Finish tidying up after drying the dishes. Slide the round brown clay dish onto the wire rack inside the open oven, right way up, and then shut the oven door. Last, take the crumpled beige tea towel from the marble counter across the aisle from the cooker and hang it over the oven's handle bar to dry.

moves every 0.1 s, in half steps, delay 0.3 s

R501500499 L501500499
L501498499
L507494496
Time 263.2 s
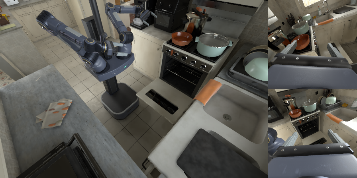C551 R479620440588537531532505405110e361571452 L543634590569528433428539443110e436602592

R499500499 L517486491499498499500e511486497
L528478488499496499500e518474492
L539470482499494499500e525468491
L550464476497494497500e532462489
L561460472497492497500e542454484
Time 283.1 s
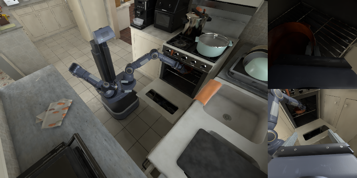C551 R478720438588537528529505404110e360671453 L660776538577563510496521402006e546700536

R475500444499532504500 L492494503503500494500
R479500453500528503500 L485492502501502487500
R480498454500526503486 L480490501501504484500
R483498460500522503500 L476490502501504484500
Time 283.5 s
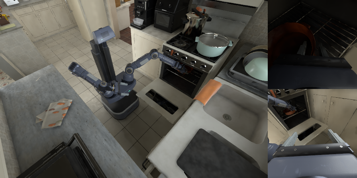C551 R474721427591540509507505400096e357673460 L659775538578561511497522403042e546699534

R483498465500520503500 L476476502502504483500
R483500468500518503500 L479468505504504481500
R482500464500520503492 L473468500505504480500
R477500448499528504500 L453472480509502481500
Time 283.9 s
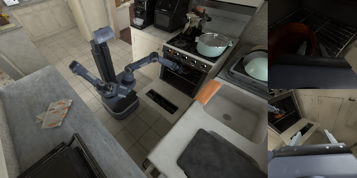C551 R470721417590542493490505401082e356674466 L655773538585552508496523403042e543698513

R471498437499534504492 L435474458512500484500
R469498436499536504500 L423484445514498491500e439524378
R470500439499536504493 L420492439515496498500e427542370
R468500437500536506500 L418494435515496498500e415558369
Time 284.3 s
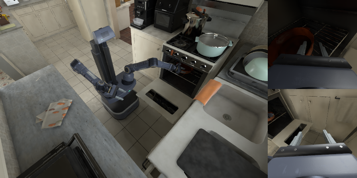C551 R466721407586545475470504405066e359673471 L645767533591540509497529404042e537700492

R467500439500536506492 L420494434515496498500e404568380
R467500439499536504500 L417498431517496499500e393578392
R470498444499534504495 L421504432520498499500e389584408
R474498451499530504500 L422512428521498498500e384594422
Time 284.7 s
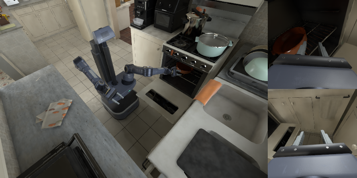C551 R459721393574548453445502416051e367669477 L628765519592537514499539408042e518711465

R482498467500520503500 L425520428523498499497e383598440
R490498485499510501500 L428526425525500499500e381594458
L434530427528500499500e390578477
R499500501500500500500 L435534426528502499500e395558490
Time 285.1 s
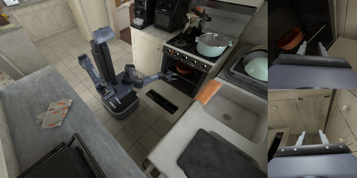C551 R454721382561550438428500430046e377666480 L609767501592532521500554416042e493730449

L436534424528502499500
L436534422528502499500
L438532423528502499500
L438532423528504499500e444464510
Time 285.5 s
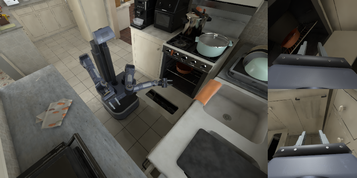C551 R454721382560550438428500431046e378666481 L595774484593526525500571429039e470742445

R500498503 L436532422528504499500e459462511
L436532419528502499500e466470510
L438532423527502500500
L438532423527502500500e489478506
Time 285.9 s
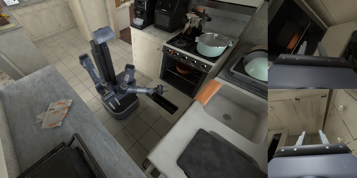C551 R454721382560550438428500431046e378666481 L581781467594519528499584446039e457736448

L438532423527502500500e497486503
L438530423527504498500e496500502
L436530422527504498500e496516499
L436532422528502499500e510514495
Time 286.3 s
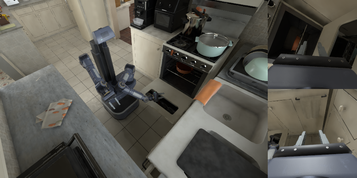C551 R454721382560550438428500431046e378666481 L567788449595513529499593464039e453732449

L436534422528502499497e514520494
L439536424525504499500
L441546431525504499500e518542492
L450566451523502499500e532554489
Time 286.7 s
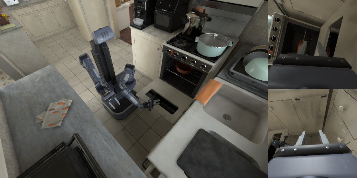C551 R454721382560550438428500431046e378666481 L555794434595506529499598482039e454735448

L464584474515502498500e538570492
L479596502507502498500e539570496
L488604522503502500500e541570500
L494604530e550572502
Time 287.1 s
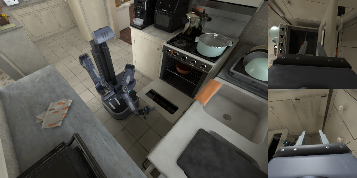C551 R454721382560550438428500430046e378666481 L544808423596500528500600499036e459747447

L495596528e550570508
L497578524e565556509
L498558520e587540510
L500530511e567522508
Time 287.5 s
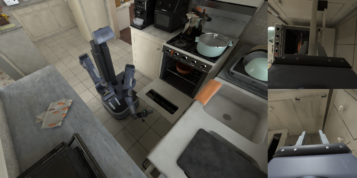C551 R454721382560550438428500430046e378666481 L542830427596500527500600500036e469762447

hold
hold
hold
L500498500
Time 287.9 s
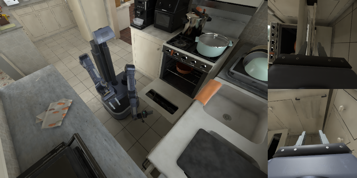C551 R454721382560550438428500430046e378666481 L541838430596500527500600500036e482768449

hold
R500496503 L501498499
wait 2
R500498503 L504500501
L523500508
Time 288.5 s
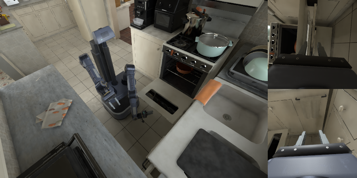C551 R454721382560550438428500430046e378666481 L541838430596500527500600500036e482768449

L546498515
L559498516
L564500519
L560500518
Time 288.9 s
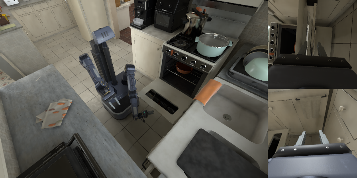C551 R454721382560550438428500430046e378666481 L546838431596500527500600500036e484767449

L550498517
L530498509
hold
L500498500
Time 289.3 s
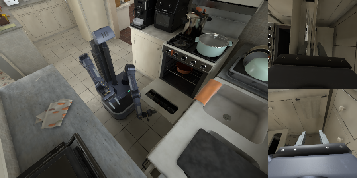C551 R454721382560550438428500430046e378666481 L560838435596500527500600500036e492767450

L499498501500500500464
hold
hold
hold
hold
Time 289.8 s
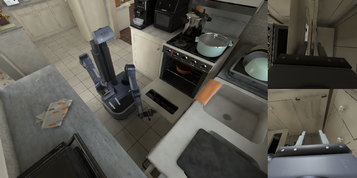C551 R454721382560550438428500430046e378666481 L561838435596500527500600500036e493767450

hold
hold
hold
L500492500
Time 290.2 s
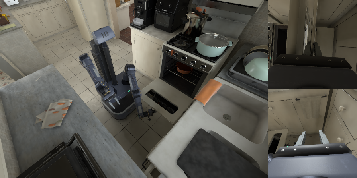C551 R454721382560550438428500430046e378666481 L561838435596501527500600500013e493767450

L501466501500500500500
L501434501499500501500
L506402505499498501500
L509390508500498500500
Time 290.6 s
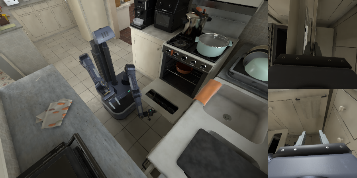C551 R454721382560550438428500430046e378666481 L561836435596503527498600498013e493763449

L515384514500500500500
L519384518500500500500
L523382522500500500500
L528384526500500500500
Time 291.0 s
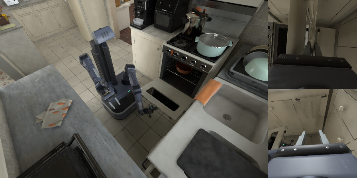C551 R454721382560550438428500431046e378666481 L562816436596509527493599493014e495738448

L532390530500500500500
L538390535500500500500
L542396540500498500500
L547396544500498500500e509418555
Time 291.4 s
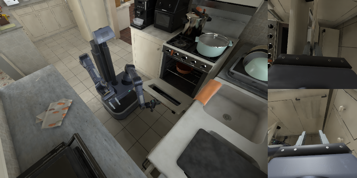C551 R454721382560550438428500430046e378666481 L566793441595515526488599489017e498713455

L550402546500500500500
L554406550500500500500
L557408553500500500500
L560414556499500501500
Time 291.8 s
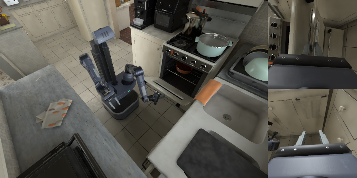C551 R454721382560550438428500430046e378666481 L575773449595520526484597484018e500693468

L564416560499500501500
L569420564499500501500
L572426567499500501500
L572434567500500500500
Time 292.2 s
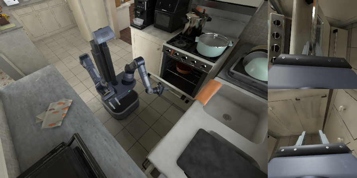C551 R454721382560550438428500430046e378666481 L588754461593526524479596480019e504679485

L576438571500500500500
L578442572499498501500
L578448575497498503500
L579454574499500501500
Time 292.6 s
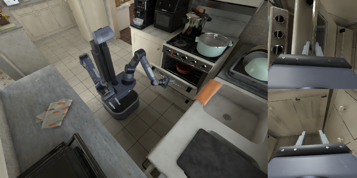C551 R454721382560550438428500430046e378666481 L600742473593530523476594477020e507671502

L575462570499500501500
L564470560499500501500
L554478550500500500500
L548482545500500500500
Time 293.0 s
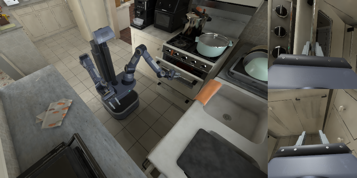C551 R454721382560550438428500430046e378666481 L615734488591535523472592473020e510669514

L541484538500500500500
L537488534500500500500
L526490525
L518492516
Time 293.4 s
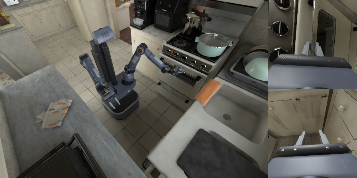C551 R454721382560550438428500430046e378666481 L625730498590537522470591471020e513670518

L513496512500500500500
L512496511
L509496508
hold
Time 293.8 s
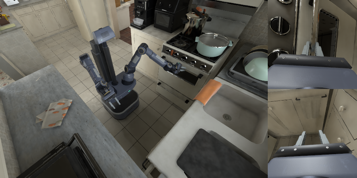C551 R454721382560550438428500430046e378666481 L630730502590538522469590470020e515671519

L507496504
hold
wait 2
L499496501500500500500
hold
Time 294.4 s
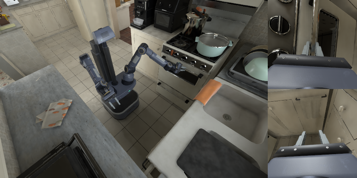C551 R454720382560550438428500430046e378666481 L630730502590538522469590470020e515671519

hold
hold
L497496500
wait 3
L499498501500500500523
L503498503
L506498505
L504500504500502500500
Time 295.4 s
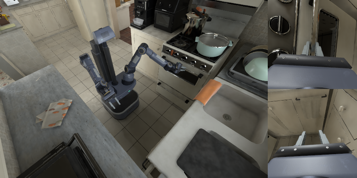C551 R454720382560550438428500430046e378666481 L630730502590538522469590470020e515671519

L500500500
hold
hold
hold
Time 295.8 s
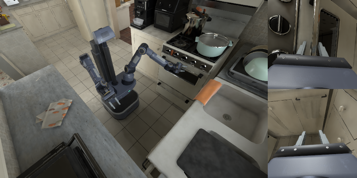C551 R454721382560550438428500430046e378666481 L631729503590538521469590470043e515671519

L492496500
L467486494
L440472485
L416462479
L409460481
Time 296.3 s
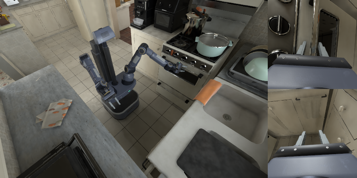C551 R454721382560550438428500430046e378666481 L628729502590538521469590470043e513670520

L417464483
L434472485
L466486493
L489494498
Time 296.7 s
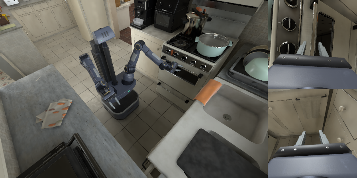C551 R454721382560550438428500431046e378666481 L612722498590538521469590470043e504665531

hold
hold
hold
R499492501e500494500 L499492501e500494497
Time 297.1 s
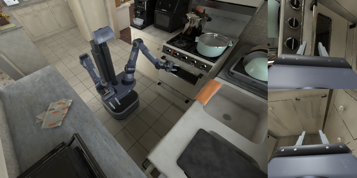C551 R454721382560550438428500430046e378666481 L606719497590538521469590470043e502664534

R499482501e500484500 L499482501e500484497
R499472501e500472500 L499472501e500472497
R499464501e500462500 L499462501e501464499
R497454500e501458501 L499454501e500458500
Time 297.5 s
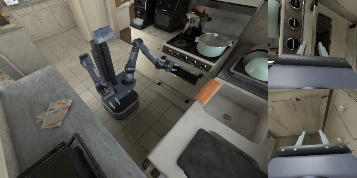C551 R454719383560550438428500431046e378665482 L606717497590538521469590470043e502663534

R499446499e504458507 L499444501e500456503
R500448500e506458505 L500446500e500458503
R499454501e501460501 L499454501e500460500
R499456501e497458500 L499458501e501458499
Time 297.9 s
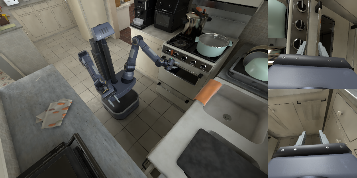C551 R454709382560550438428500430046e379656482 L606708497590538521469590470043e501654534

R499458501e499458499 L497458500e501458499
R500458500e500458500 L499456501e501458499
R499460499e500460497 L499460501e501460499
R497456500e500458500 L499456501e501460499
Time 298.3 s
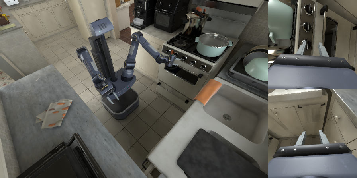C551 R454698383560550438428500431046e379647483 L606697497590538521469590470043e501645534

R499460501e499458499 L497460500e501460499
R499460501e499458499 L499458501e501460499
R499458501e500458500 L500458500e501460499
R499456501e500458500 L500456500e501458499
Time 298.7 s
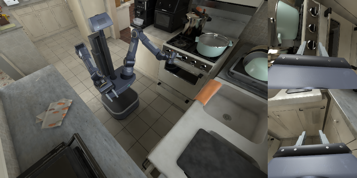C551 R454690382560550438428500431046e379638483 L606689497590538521469590470043e501636534

R500458500e500458500 L499456501e501458499
R500456500e500458500 L499456501e500458500
R497456500e500458500 L499458501e501458499
R497458500e500458500 L497458500e501458499
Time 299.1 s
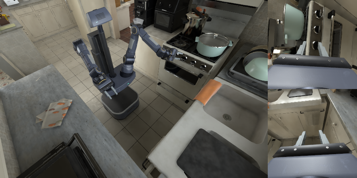C551 R454682383560550438428500430046e379629482 L606680497590538521469590470043e501627534

R499458501e500458500 L497456500e501458499
R499464501e497458497 L499462501e503458497
R499472501e494460492 L499472501e503462494
R499484501e496474493 L497482500e503476494
